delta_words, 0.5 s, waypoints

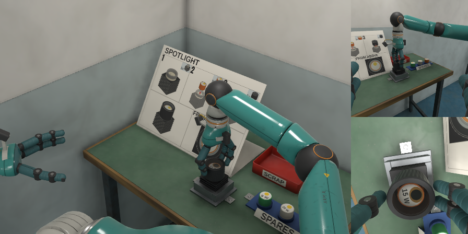R 106 813 980, 0 100 1, 76 0 65, 61, tips 0 -39 145, 12 39 146, -12 39 146. L -279 659 830, 97 7 21, 21 4 -98, 126, tips 0 75 145, 12 -74 147, -12 -74 147. Base. Camera 911, 0 55 83, 100 0 0

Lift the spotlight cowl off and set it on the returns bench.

R right 0 cw 5 close 10t500505500i500495500m500495500 L right 0 B500500500
